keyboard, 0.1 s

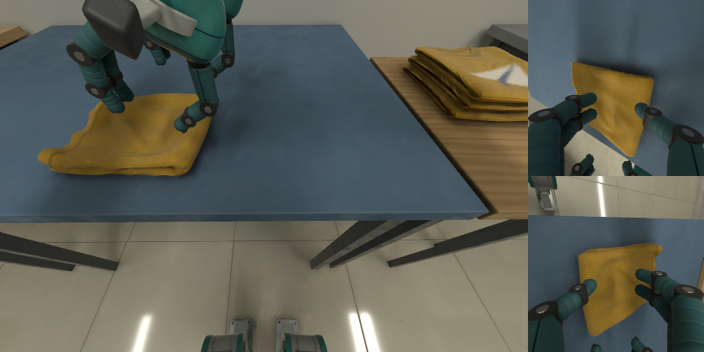R -135 129 190, -54 84 2, -84 -54 1, 50, tips 0 -34 145, 12 33 147, -12 33 147. L -127 129 312, -53 84 -3, 84 53 1, 49, tips 0 34 146, 12 -33 146, -12 -33 146. Base. Head 0 55. Camera 228, 0 82 57, 100 0 0

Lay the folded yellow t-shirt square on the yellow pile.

R> d4 f2 s1 j1 L> d4 f2 s1 j1
